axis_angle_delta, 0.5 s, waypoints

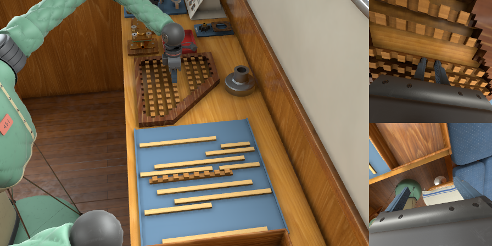R 568 -609 1074, 0 0 -100, 0 -100 0, 110. L 693 346 871, 0 0 -100, 11 -99 0, 23. Base. Camera 706 -942 1871, 2 71 -70, 100 -2 0

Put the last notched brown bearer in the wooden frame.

right position: 0.0 0.0 0.0
left position: 1.0 -6.0 3.8; rotation: -0.84 -0.20 -0.50 0.1
base: 0.0 0.0 0.0
